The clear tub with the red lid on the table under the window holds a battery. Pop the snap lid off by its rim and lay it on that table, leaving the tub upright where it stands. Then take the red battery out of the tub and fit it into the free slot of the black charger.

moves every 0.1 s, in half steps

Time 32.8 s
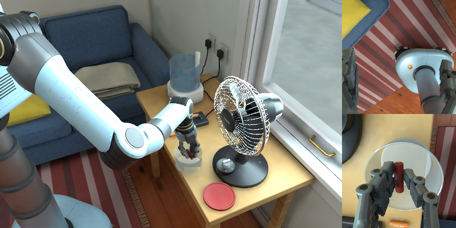C540 R508704437511599497409509460014e465627371 L342676556501600500593499462104e312644486

R499440502485500520500
R498466499490500513500
R500486500495500507500
hold
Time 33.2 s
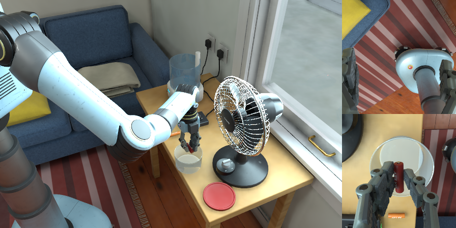C540 R508698437504599491409500459014e469623374 L342676556501600500593499462104e312644486

hold
R501504527498480495500
R502502555496458489500
R502502584492436483500
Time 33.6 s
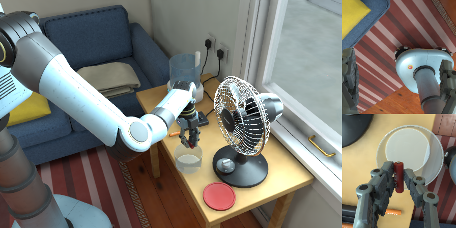C540 R509698444510599490419503442014e467628379 L342676556501600500593499462104e312644485

R504500600491422481500
R506500610491414481500
R504500614492412479500
R504500614492412479500
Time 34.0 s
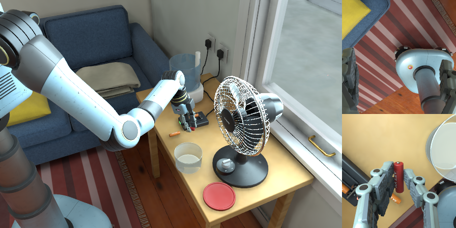C540 R510698466528596496467506406014e457640397 L342676556501600500593499462104e312644485

R504500614494414480500
R504500615493422482500
R504504609495430482500
R510518581496444485500
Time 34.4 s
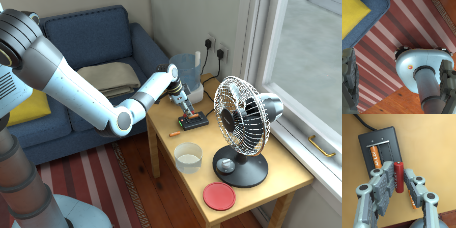C540 R511698487538592508515502401014e450644414 L342676556501600500593499462104e312644485

R515530544498458490500
R512526516500476496500
hold
hold
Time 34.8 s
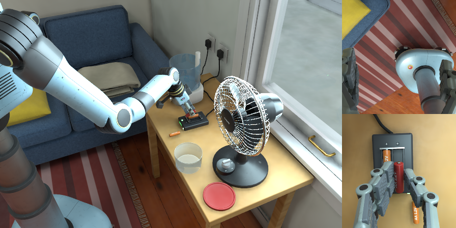C540 R513702492539591514534500406014e449643417 L342676556501600500593499462104e312644485

hold
R515516506
R527528512
R524532511
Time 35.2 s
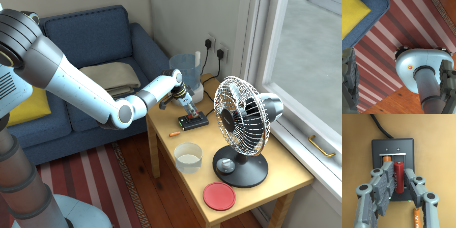C540 R516705494539591514534500406014e450642420 L342676556501600500593499462104e312644486

R511528505
R502520501501500498500
R502508501501500498510
R500502500500500500505
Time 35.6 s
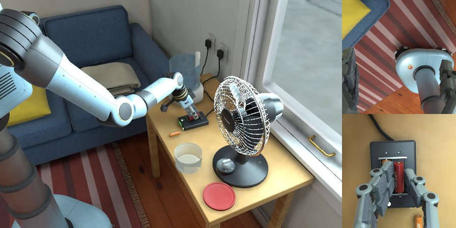C540 R517708494540591514534500406015e450641423 L342676556501600500593499462104e312644486

R500502500
hold
R504502500
R519494502
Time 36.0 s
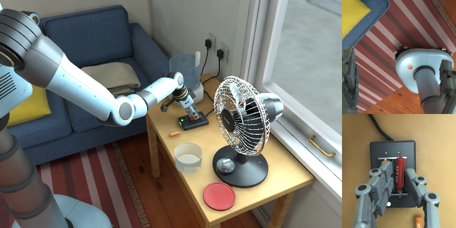C540 R518708494540591514534500406019e450641423 L342676556501600500593499462104e312644486

R535486505500500500481
R540482509
R535486511
R523494508
